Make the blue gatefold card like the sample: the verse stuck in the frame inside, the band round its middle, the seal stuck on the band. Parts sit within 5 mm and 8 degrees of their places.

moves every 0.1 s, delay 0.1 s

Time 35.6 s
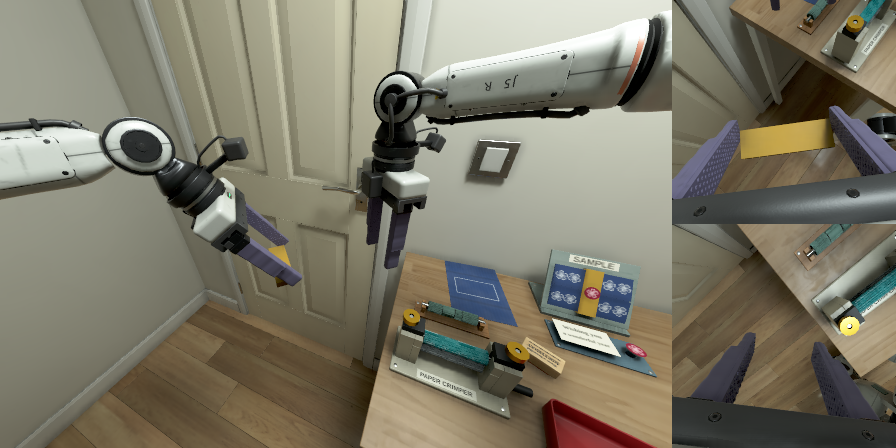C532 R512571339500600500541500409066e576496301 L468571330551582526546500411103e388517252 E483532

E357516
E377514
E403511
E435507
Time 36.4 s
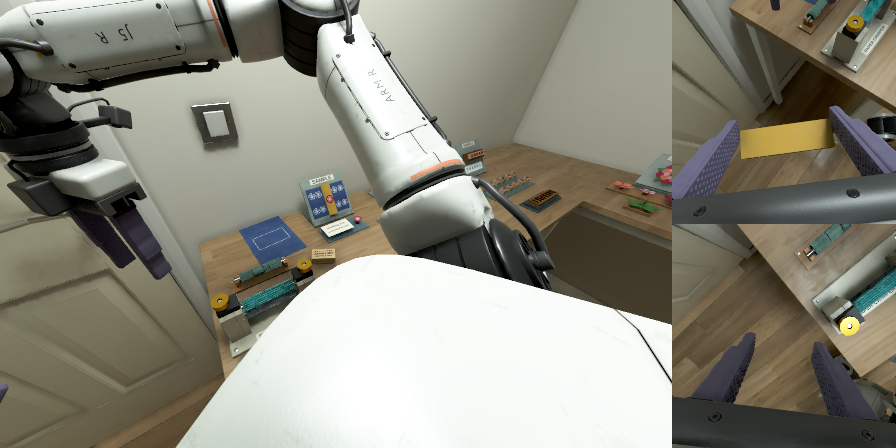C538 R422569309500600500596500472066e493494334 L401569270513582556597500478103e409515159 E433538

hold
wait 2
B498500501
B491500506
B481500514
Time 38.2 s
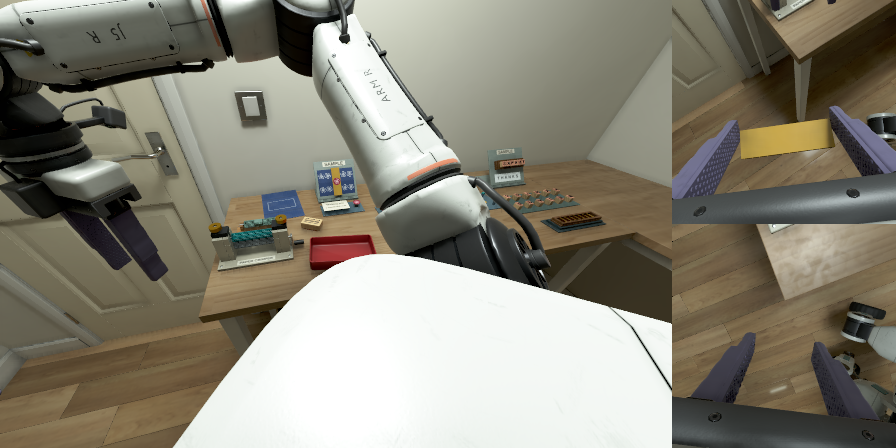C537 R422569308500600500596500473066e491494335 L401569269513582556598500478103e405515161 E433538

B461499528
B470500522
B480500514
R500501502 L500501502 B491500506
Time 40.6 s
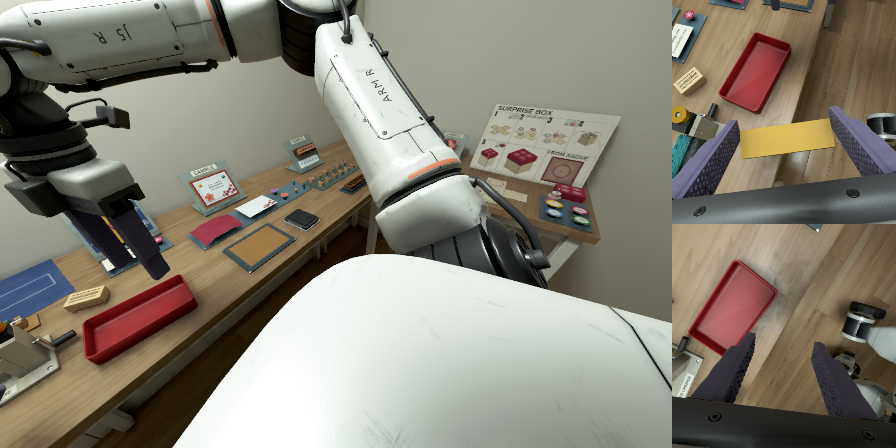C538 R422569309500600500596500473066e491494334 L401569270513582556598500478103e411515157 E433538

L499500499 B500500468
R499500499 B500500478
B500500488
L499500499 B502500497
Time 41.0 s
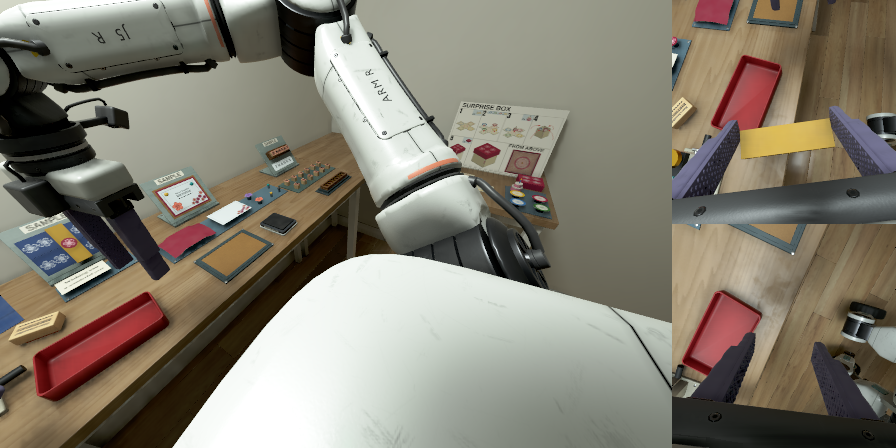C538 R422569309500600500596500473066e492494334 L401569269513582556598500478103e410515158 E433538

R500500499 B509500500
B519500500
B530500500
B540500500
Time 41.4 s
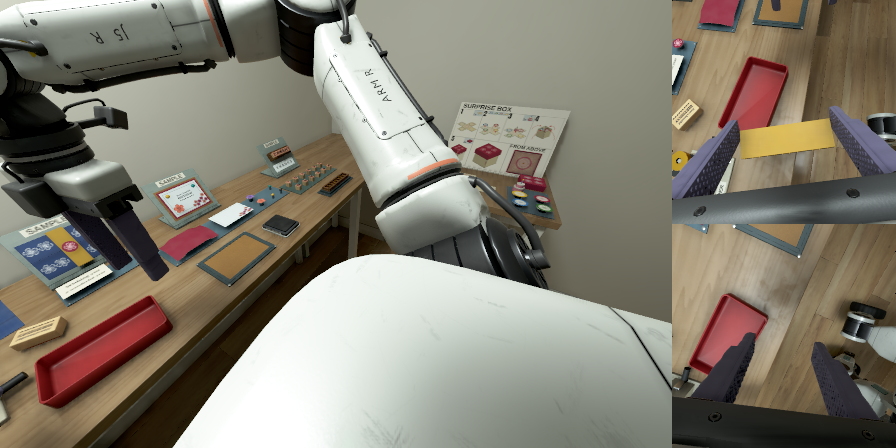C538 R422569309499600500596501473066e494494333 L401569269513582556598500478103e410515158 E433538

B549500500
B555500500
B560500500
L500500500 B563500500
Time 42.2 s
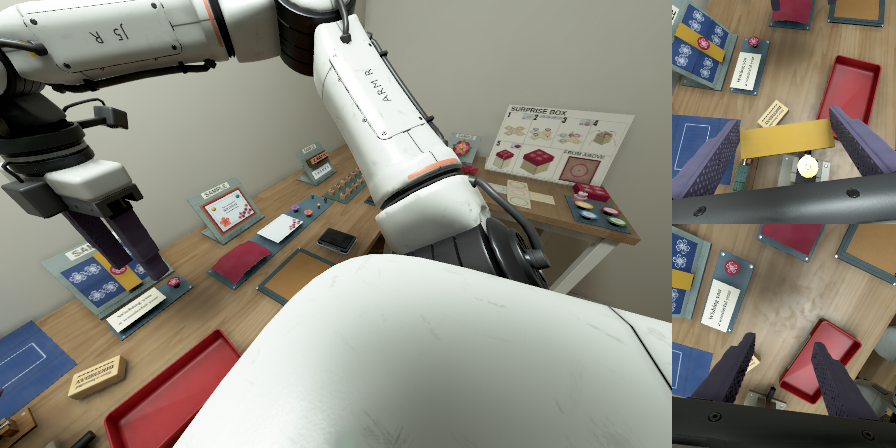C538 R422569309500600500596500473066e496494332 L401569269513582556598499478103e413515157 E433538

B553500500
B546500500
B538500501
B528500501
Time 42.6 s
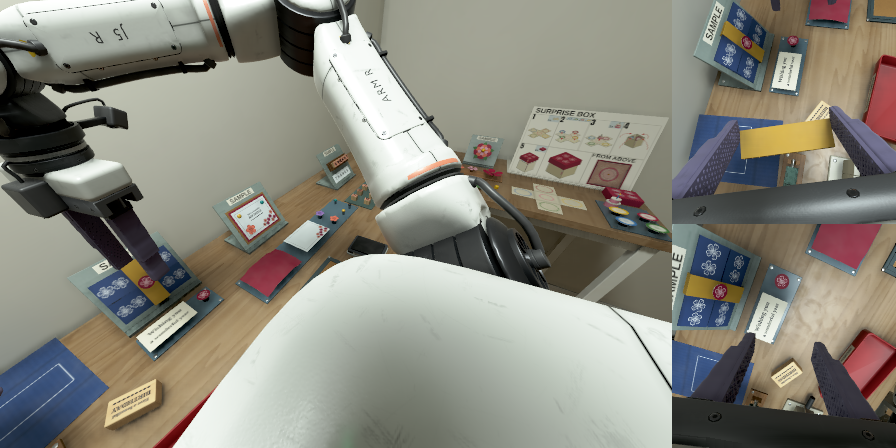C538 R422569309500600500596500473066e495494333 L401569269513582556598499478103e412515158 E433538

B518500500
hold
hold
hold
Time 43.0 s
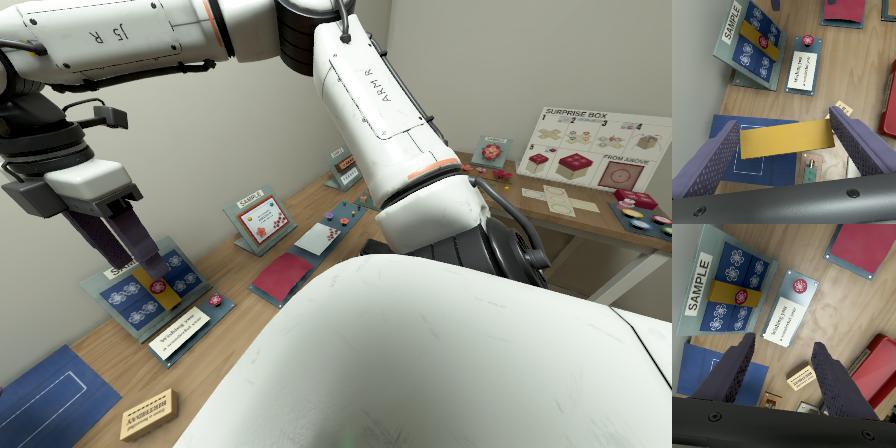C538 R422569309500600500596500473066e493494334 L401569269513582556598499478103e409515158 E433538

hold
hold
hold
hold
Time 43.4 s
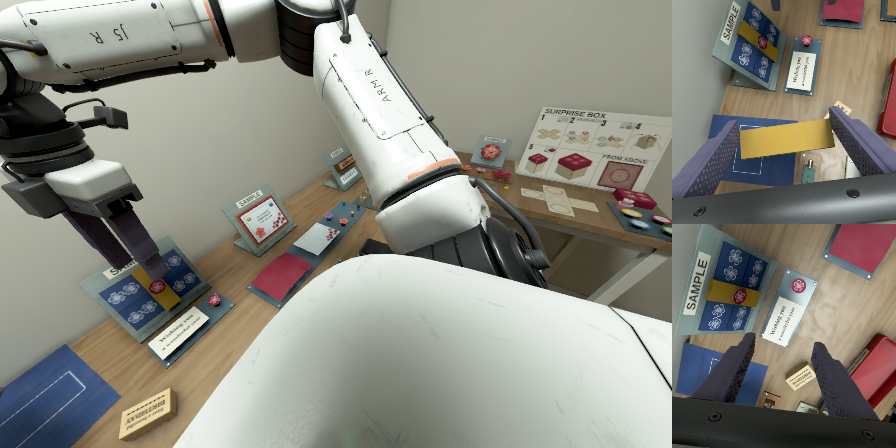C538 R422569309500600500596500473066e493494334 L401569269513582556598500478103e409515158 E433538

E506501
E525502
E554505
E587508
E615510
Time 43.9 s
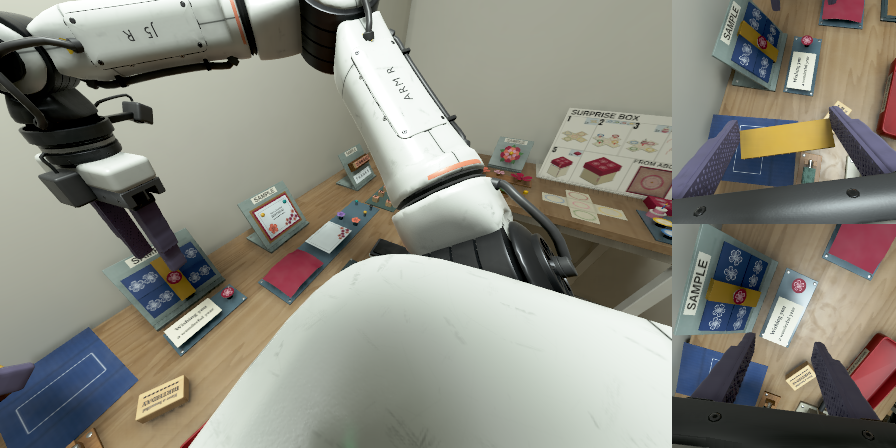C538 R430569316500600500593500464066e503493334 L405569279518582554595500469103e403515167 E438538

E635512
E645513
E642513
E629512
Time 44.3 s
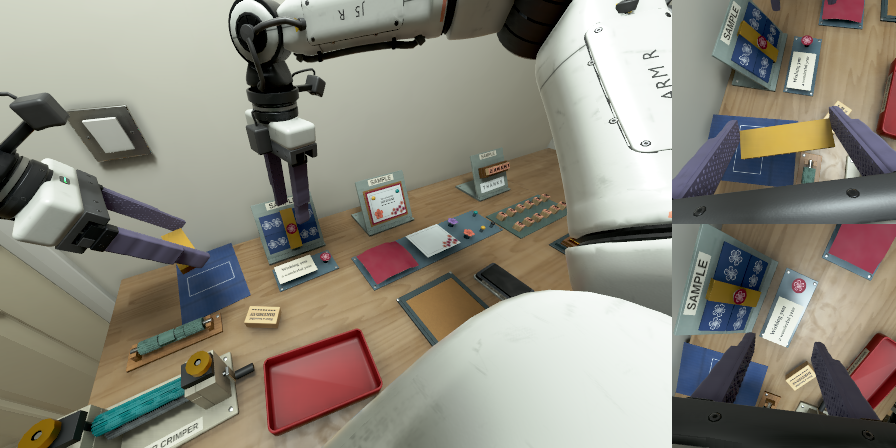C541 R486568340500600500560500420066e558492318 L446568321544582537565500424103e386514228 E470541

E604509
E571506
hold
hold
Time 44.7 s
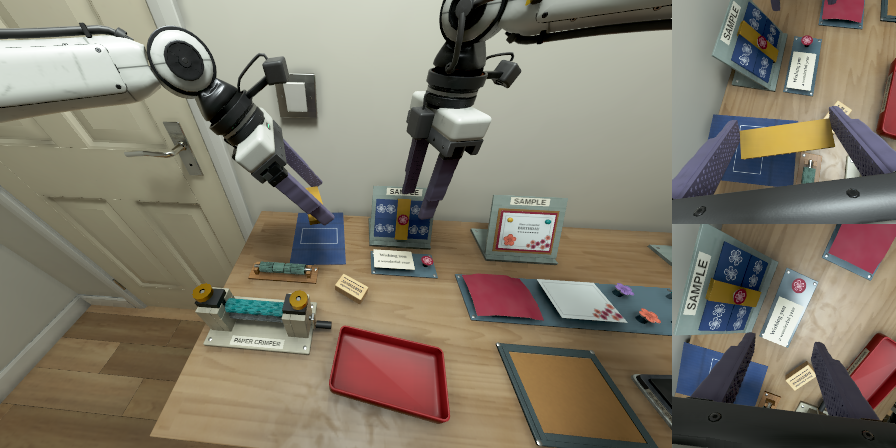C543 R541567333500600500515500401066e593491280 L496567337556582511521500402103e399513283 E498544

hold
hold
hold
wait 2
L493512507500504500500
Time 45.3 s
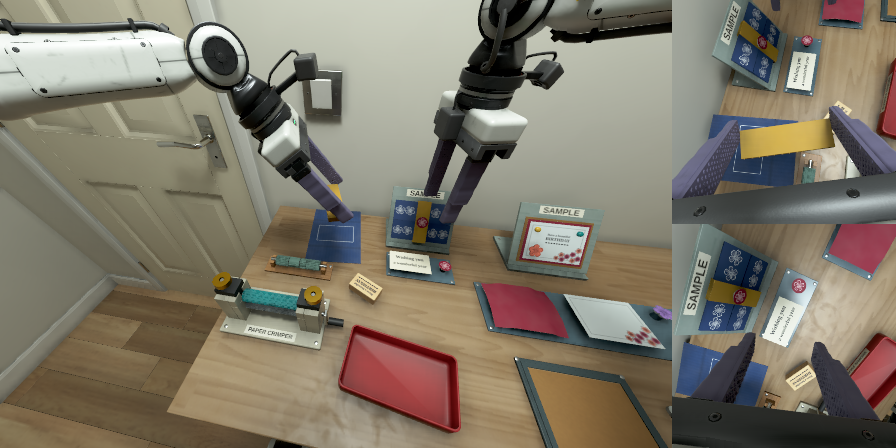C544 R546567331500600500510500400066e596491275 L502567337557582508515500401103e402513288 E501544

L485525514500507500500
L480533519500509500500
L479535520500510500500
L479537520500510500500
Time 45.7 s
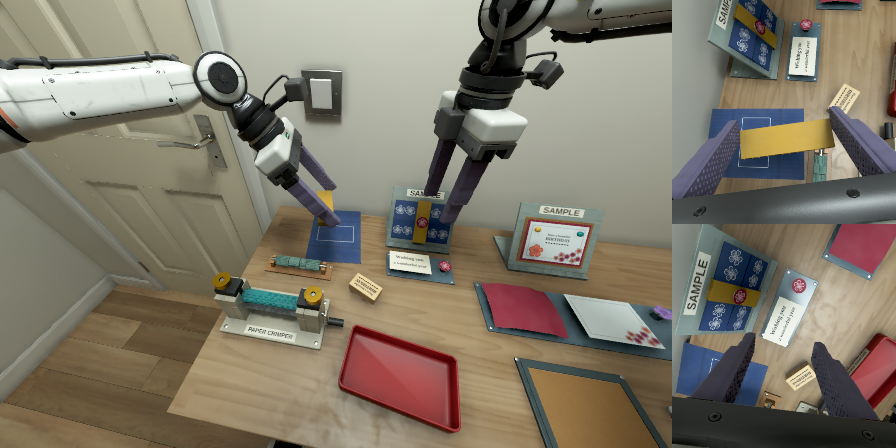C544 R547567331500600500510500400066e596491275 L497576342557582503506500400103e401520290 E501544

L479537521501510500500
L478536521501510500500e511520508
R498502501 L480535519500509501500
R488508507500501500500 L486533513500506501500
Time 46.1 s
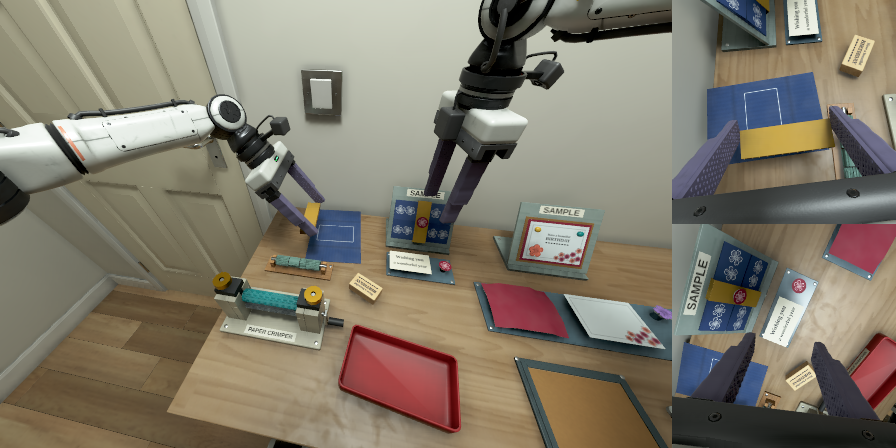C544 R547567331500600500510500400066e596491275 L487592351558581494490500401103e405532294 E501544

R476516515500503500500 L493529507501504500500
R468522519500503500500 L496517504
R464524521500503500500
R464525521500504500500 L500500500
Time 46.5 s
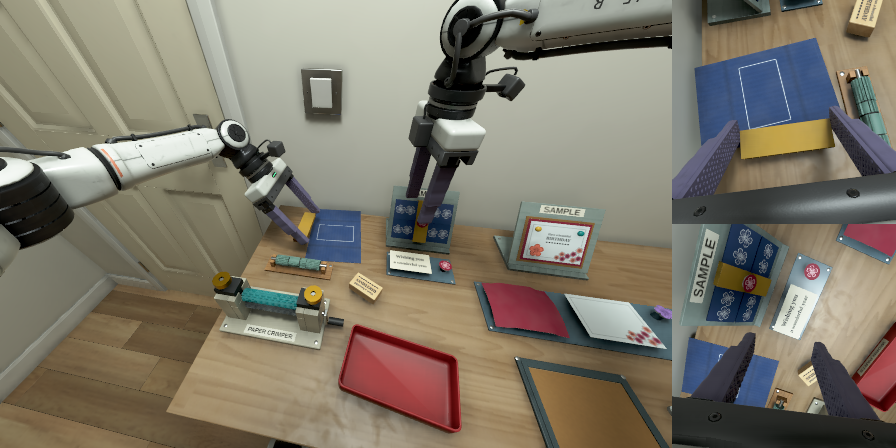C544 R537573337500600500506500400066e587494281 L483604355557582490483500402103e409538296 E501544

R464525522501504501500
R464524523501503501500
R464524522500503500500
R464525522501504500500
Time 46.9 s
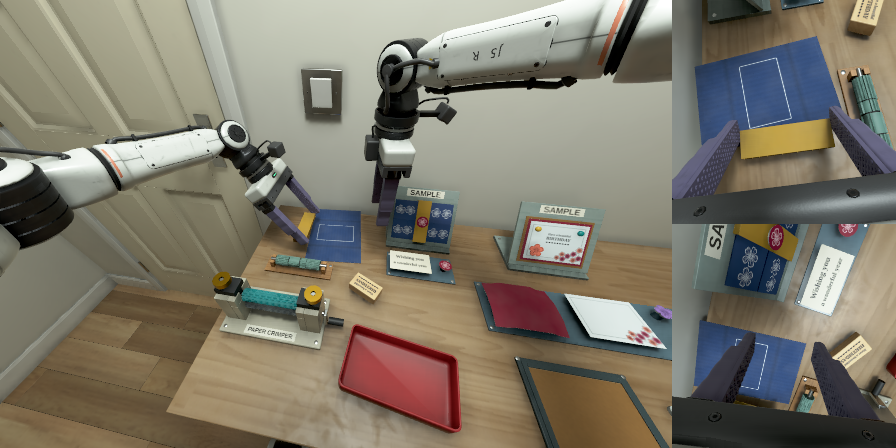C544 R521584346500600500501500400066e570502292 L483604355557582490483500401103e409538296 E501544

R464525522501504500500
R465525522501503500500
R467527521501503500500
R480530514
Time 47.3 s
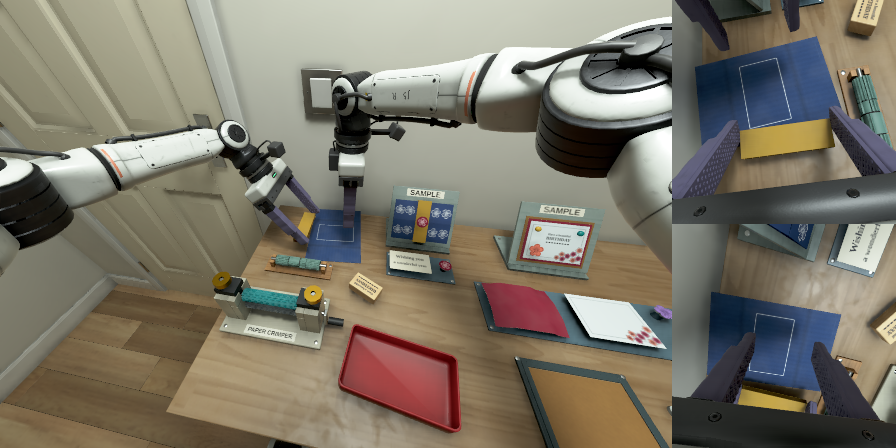C544 R505595355500600499495499400066e550516297 L483604355557582490483500401103e409538296 E501544

R492529506501501500500
R499517503
R500506501
hold
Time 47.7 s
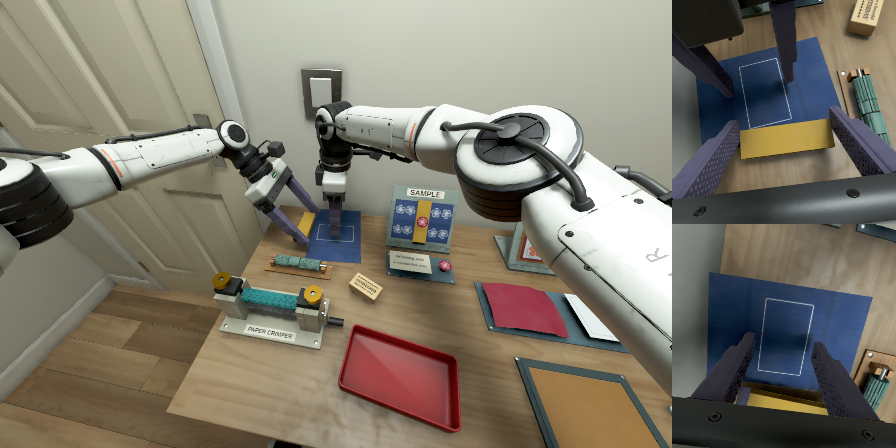C544 R499606359500600499493499400066e541528298 L483604355557582490483500401103e409538296 E501544

hold
hold
hold
R499507499
R498514498e503510502
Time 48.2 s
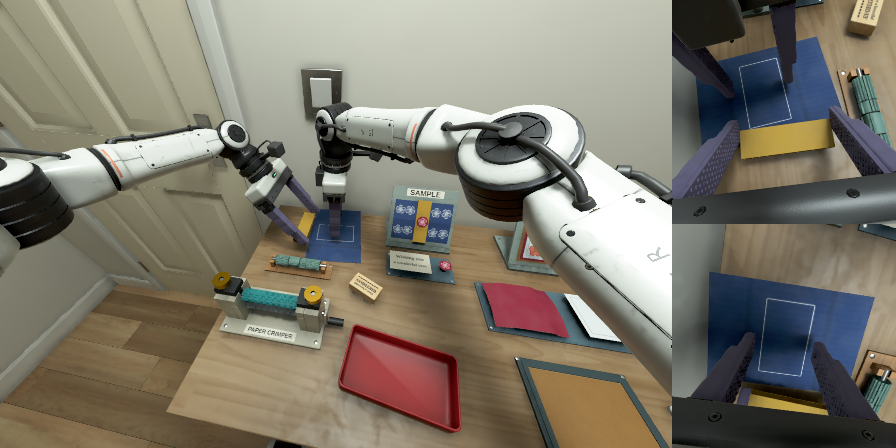C544 R499606359500600500493500400066e541527298 L483604355557582490483500401103e409538296 E501544

R498516499e502512501
R499513500e501509500
R499510500e500508500
R501508500
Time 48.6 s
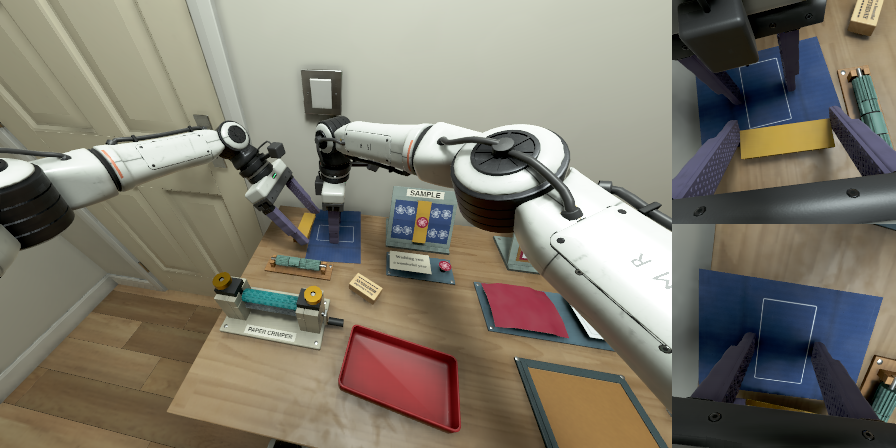C544 R498613358500600500493500400066e541532298 L483604355557582490483500401103e409539296 E501544

R505505500500502500500
R509505500500504500500
R512505500500505500500
R514505500500505500500
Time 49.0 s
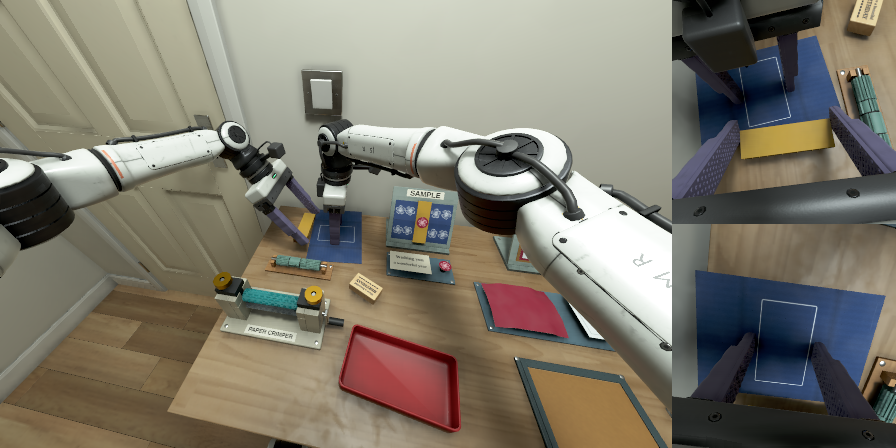C544 R499614359499600500490500400066e544532299 L483604355557582490483500401103e409539296 E501544

R514506500500504499500
R513505500500504499500
R509505500
R505503500
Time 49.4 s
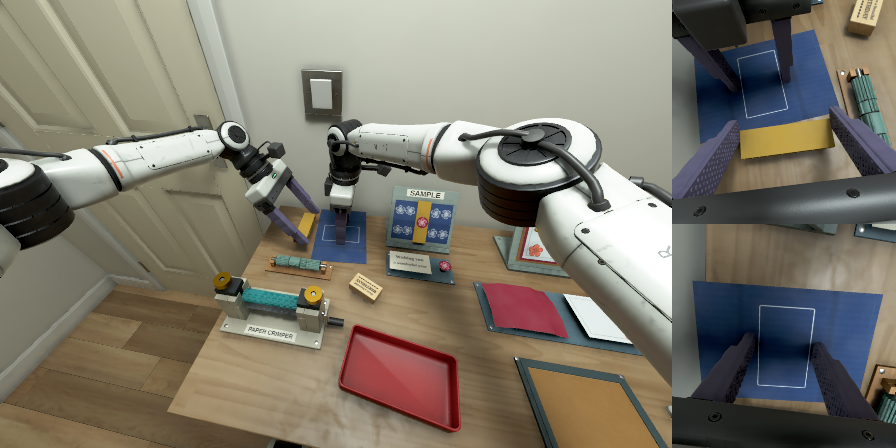C544 R504614359499600500483500401066e549530300 L483604355557582490483500401103e409539296 E501544

R503499500
R502495500
R501495500
hold
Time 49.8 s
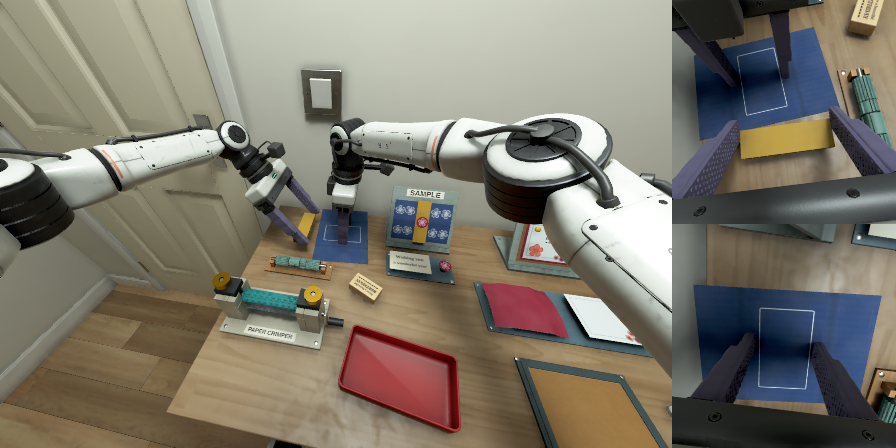C544 R505613359500600500483500401066e549529300 L483604355557582490483500401103e409539296 E501544

hold
hold
R511498499500498500520
R523496497500496500539
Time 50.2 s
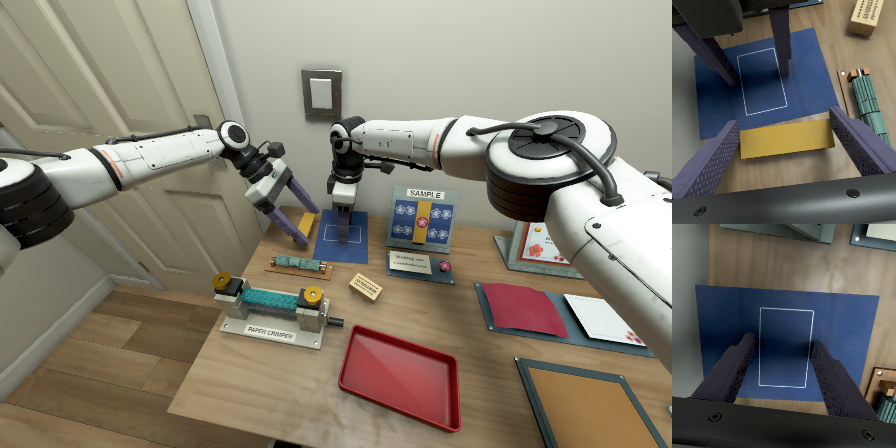C544 R506612358500600500483500401066e550529300 L483604355557582490483500401103e409539296 E501544

R528495497500495500500
R526497497500495500540
R518504498500496500523
R510510498
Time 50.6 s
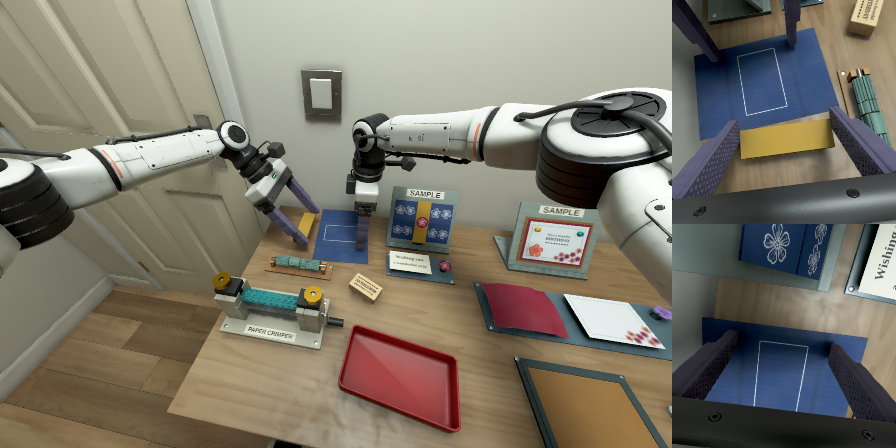C544 R517611357500600501490501400110e561524300 L483604355557582490483500401103e409539296 E501544

R504512499
R501510500
R501508499499502500500
R502508498500504500500
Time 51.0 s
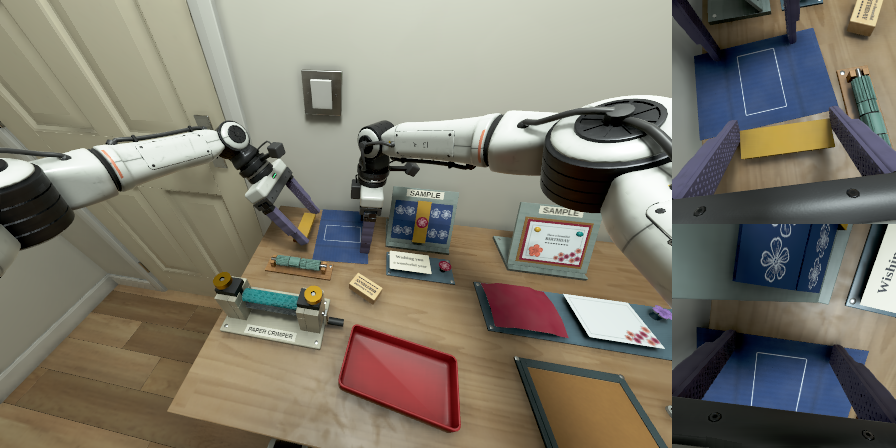C544 R519614357500600500491500400110e563526300 L483604355557582490483500401103e409539297 E501544

R503508497500505500500
R504508497500505499500
R504508496500505499500
R503508496500504499500
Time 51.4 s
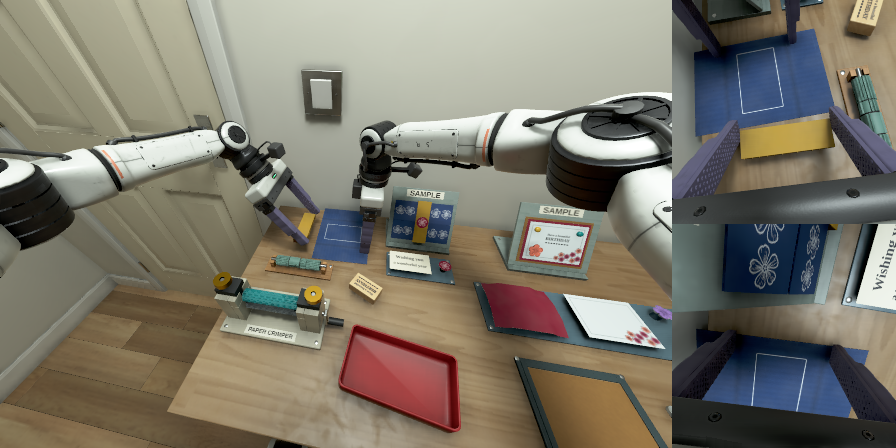C544 R520614357499600500485500401109e565525300 L483604355557582490483500401103e409539296 E501544

hold
R502508497500501499500
R502506498
R501503498
R501498498
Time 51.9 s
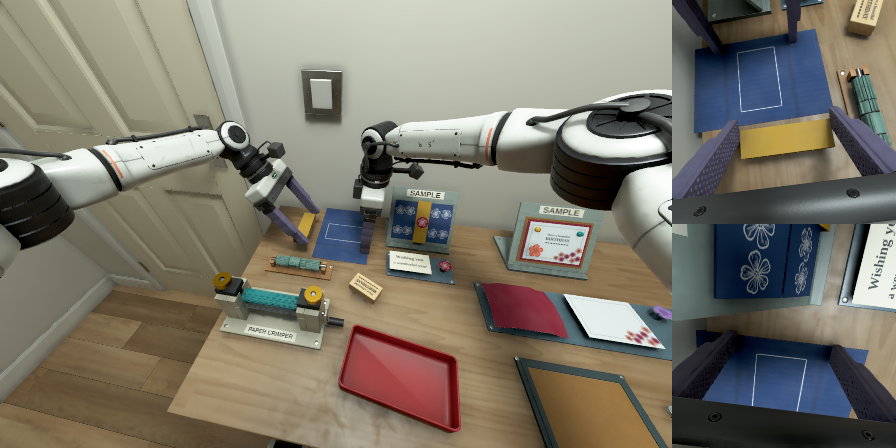C544 R520614356499600500482500402109e565525300 L483604355557582490483500401103e409539296 E501544

R501493498
R501493500
R500497500
hold
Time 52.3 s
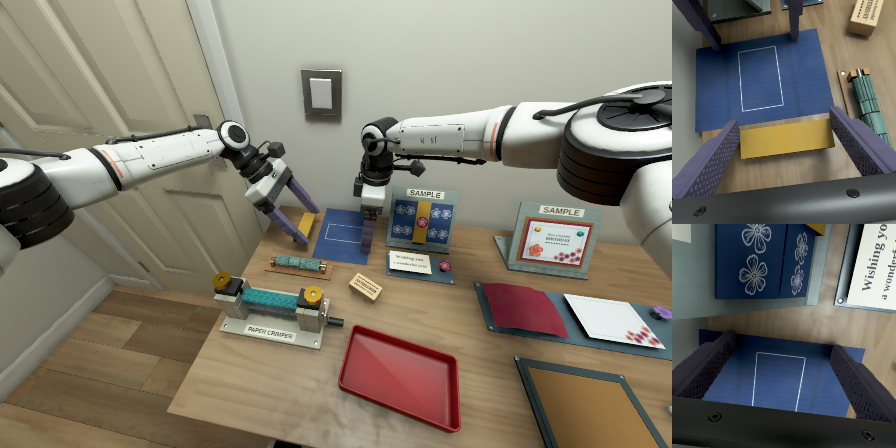C544 R520612356500600500482500402110e566523300 L483604355557582490483500401103e409539296 E501544

hold
R499493486500500500488
R499487472500499500471
R500483464
R503483461499499500471
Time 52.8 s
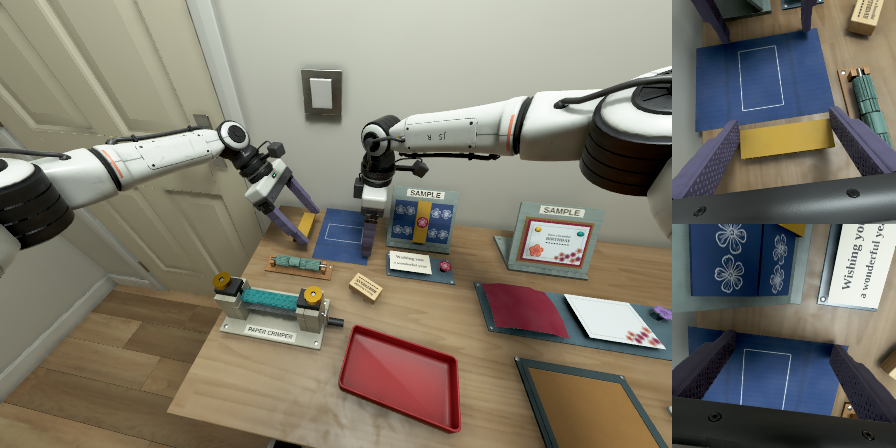C544 R520609350500600501482501402102e570518298 L483604355557582490483500401103e409539296 E501544

R513486465
R525490471499499501500
R535496481e533489484
R538501490
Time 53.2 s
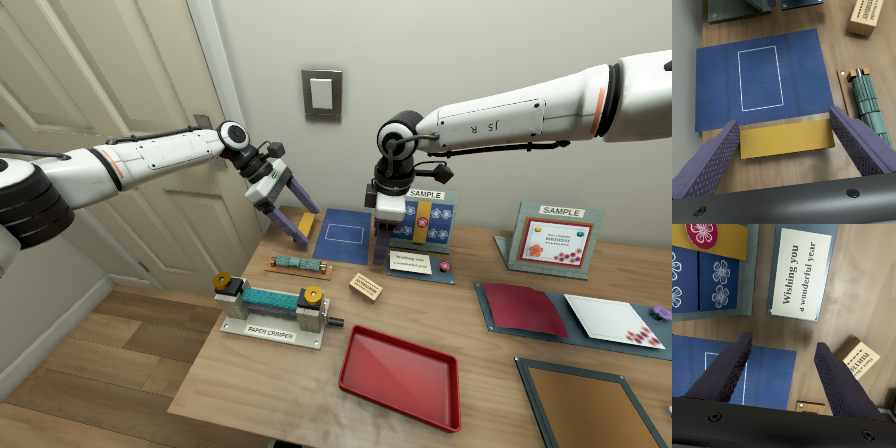C544 R526603334500600501484501401073e583509292 L483604355557582490483500401103e409539296 E501544

R535502494
R529502495
R517501497
hold
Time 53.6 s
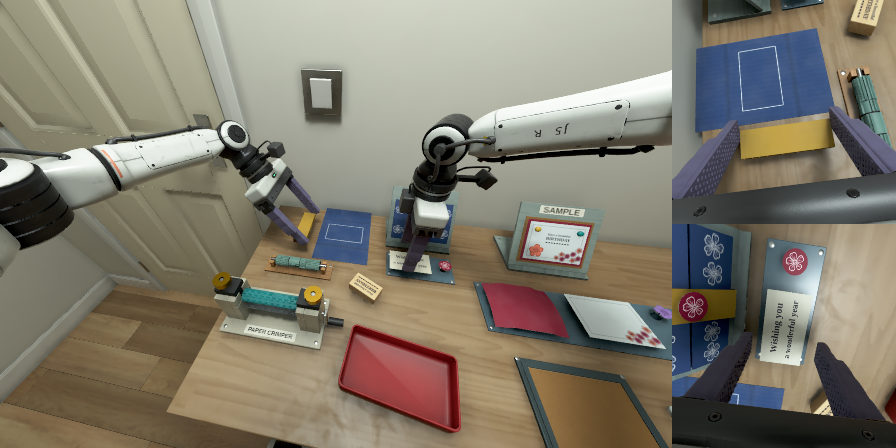C544 R541603331499600500484500401073e595507286 L483604355557582490483500401103e409539296 E501544

R500500501500500499500
hold
R500502500
R500507500
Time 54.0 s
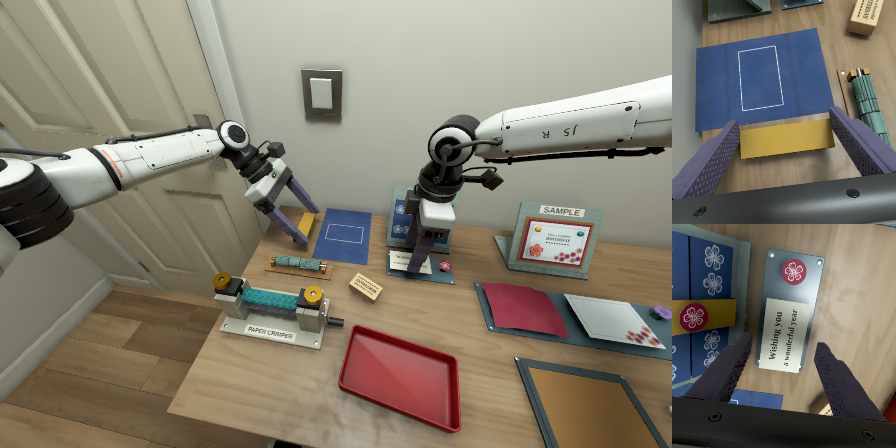C544 R543603331500600500484500401073e596507285 L483604355557582490483500401103e409539296 E501544

R500513500
R500515501
R500513501500500500491
R500508500
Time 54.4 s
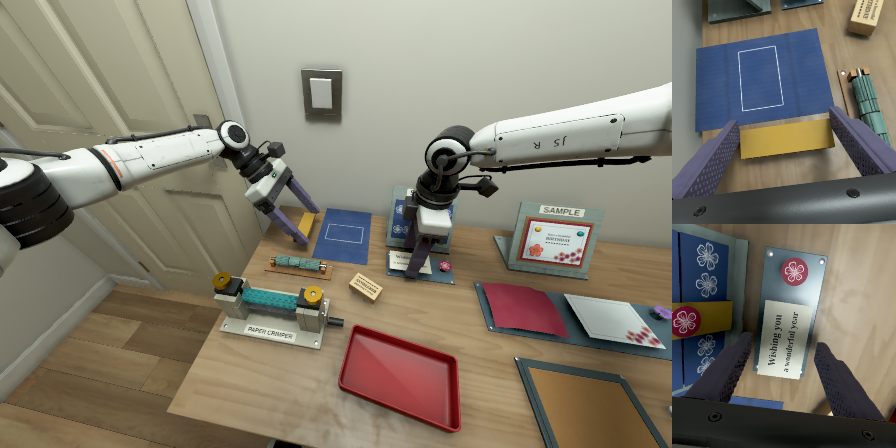C544 R543608331500600500484500401073e595509287 L483604355557582490483500401103e409539296 E501544

R500504500
hold
hold
R500500500500500500489
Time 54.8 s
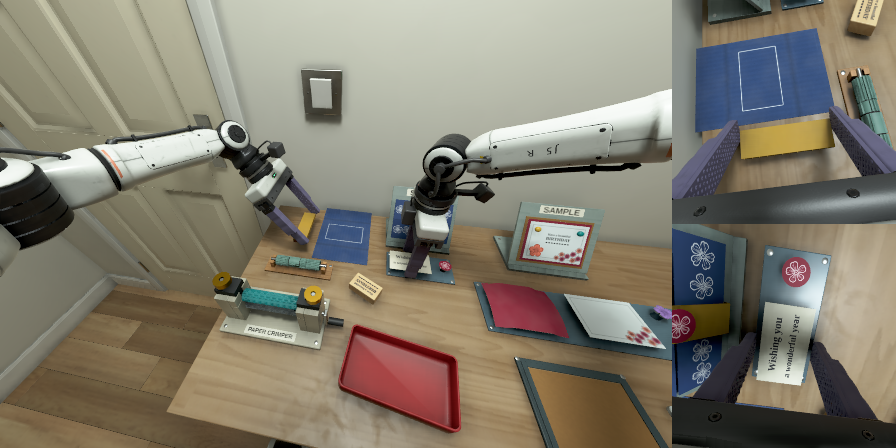C544 R543610331500600500484500401064e595511287 L483604355557582490483500401103e409539296 E501544

hold
hold
hold
R497487500
R492475502
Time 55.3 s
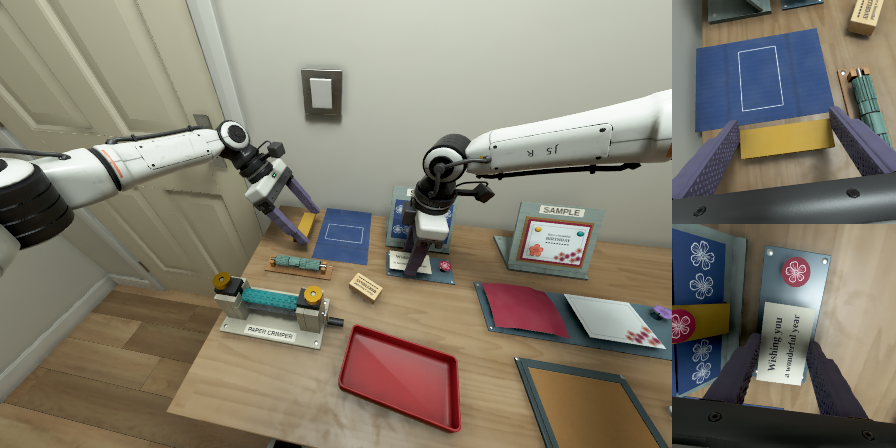C544 R543610331500600500484500401054e595511287 L483604355557582490483500401103e409539296 E501544

R478479506
R463491510
R455498514
R453499516
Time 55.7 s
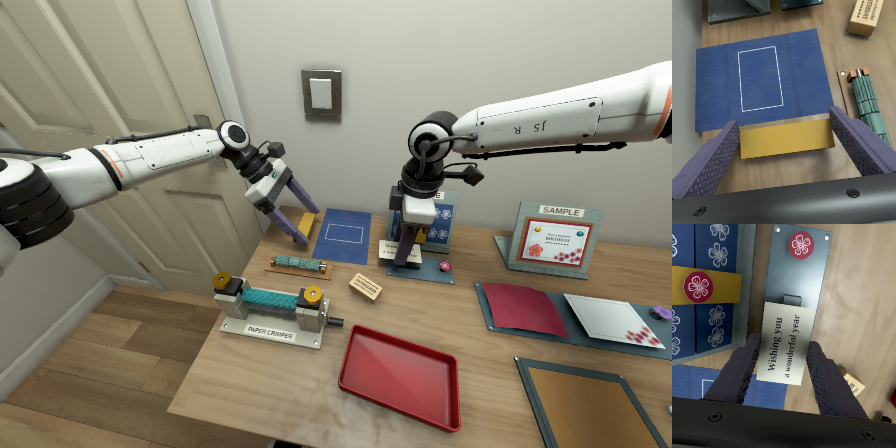C544 R533602334500600500484500401054e588508290 L483604355557582490483500401103e409539296 E501544

R457502521
R462505527
R470508533
R477510536
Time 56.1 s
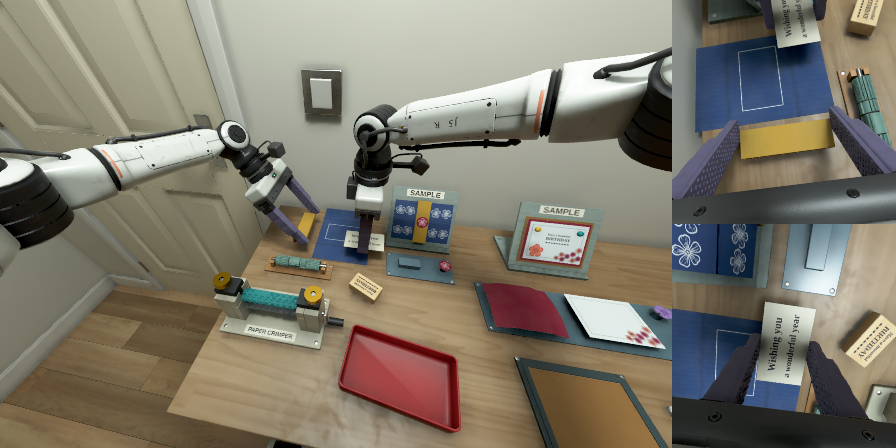C544 R514603343500600499484499401054e569513297 L483604355557582490483500401103e409538296 E501544

R482510535
R486508530
R493504518
hold
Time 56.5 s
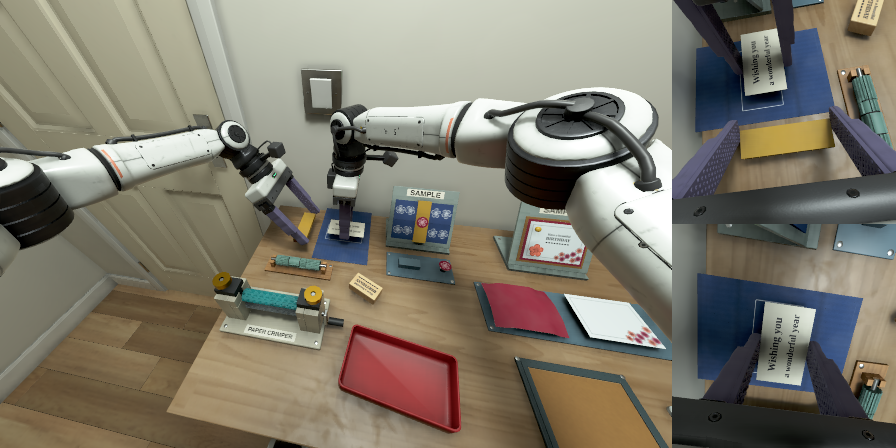C544 R505607357500600499484499401054e551526299 L483604355557582490483500401103e409538296 E501544

R501500502
hold
hold
R502506501 L499508495502495501500
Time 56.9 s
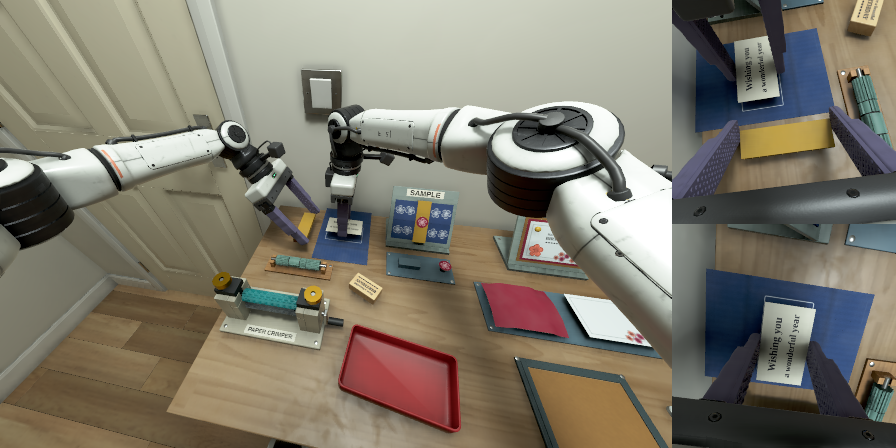C544 R504607359500600500484500401054e549527299 L483604355557582490483500401103e409539296 E501544

R503512502 L499514490503491501500
R501514501 L501514490502492500500
R500511500 L504512494501496500500
R501507500 L504508498
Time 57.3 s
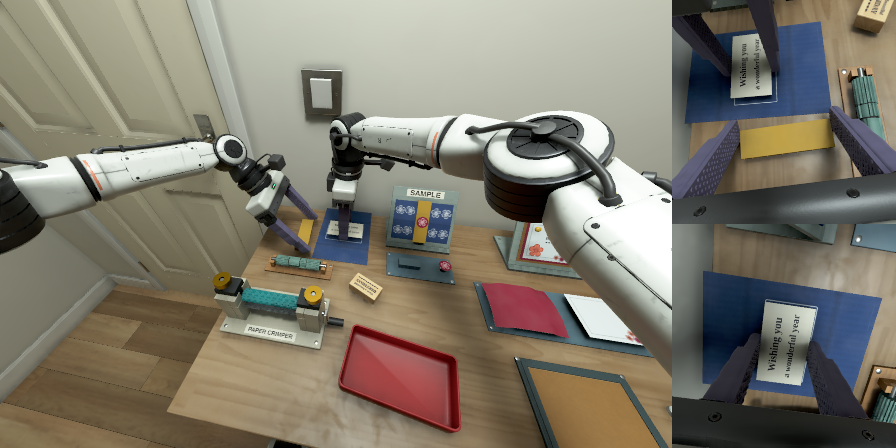C544 R505612359500600500484500401054e549529300 L483609352556583498493503400103e402539293 E501544

R501504500500500500510
R500502500
hold
hold
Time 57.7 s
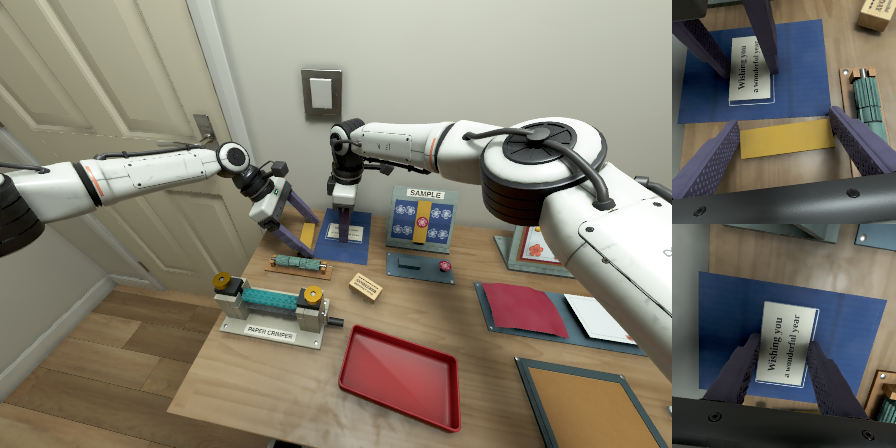C544 R505614359500600500484500401054e549530300 L484611351556583499493503400103e402540293 E501544

hold
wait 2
R500504500
R500507500
R500508500
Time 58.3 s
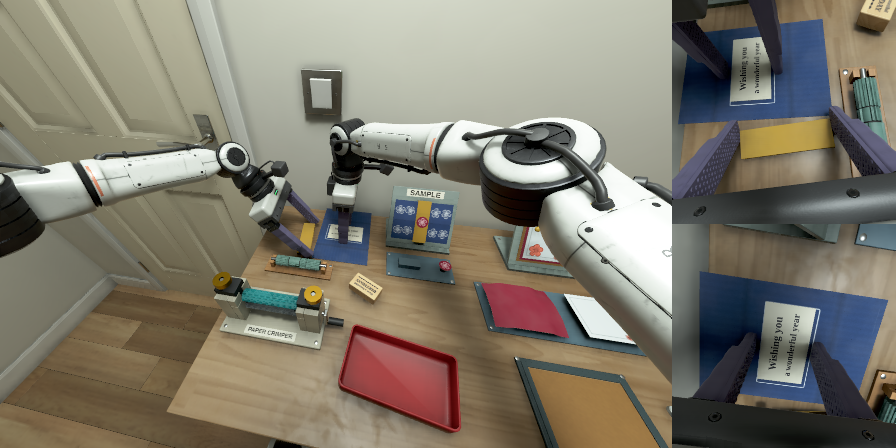C544 R505614359500600500484500401064e549531300 L484611351556583499493503400103e402540293 E501544

hold
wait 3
L499501501
hold
L500501501
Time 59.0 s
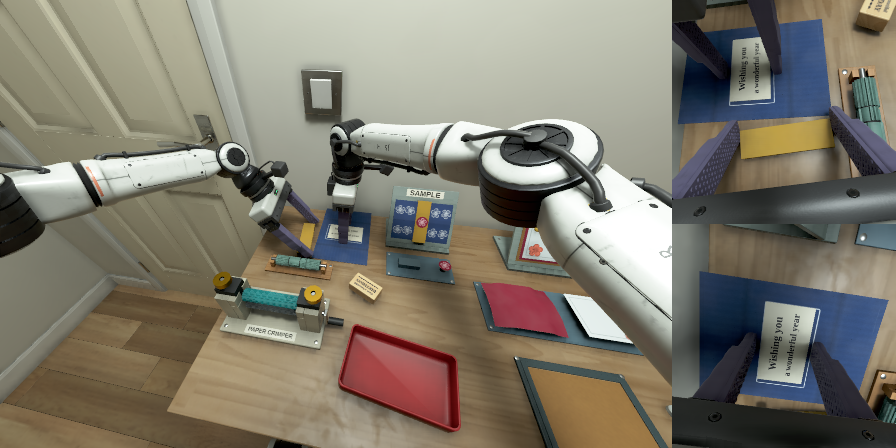C544 R505614359500600500484500401064e549531300 L483611352556583499493504400103e402540293 E501544

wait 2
L500503500500499500500
L501505500
L502504500
L504503500
